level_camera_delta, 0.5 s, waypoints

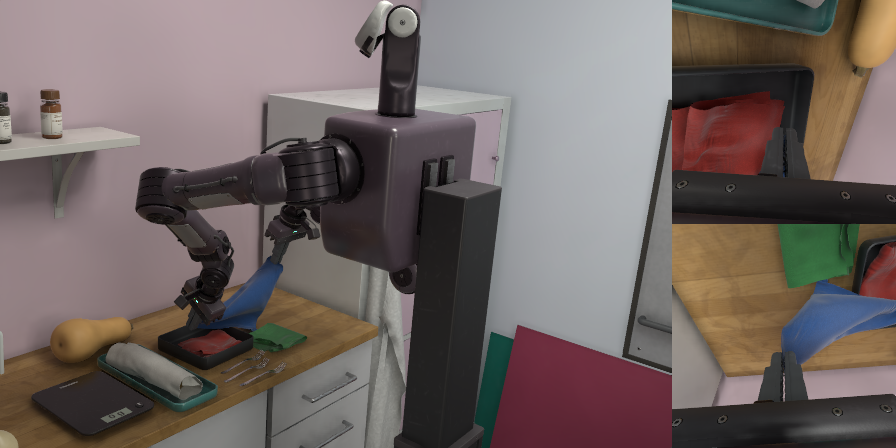R -121 633 1852, -28 93 25, -64 1 -77, 2. L -311 758 1683, -35 84 42, -67 -53 52, 2. Base. Camera 1708, 2 27 96, 100 -6 0

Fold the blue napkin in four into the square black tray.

R502502504501501500501 L502496502500500500501 B500500500
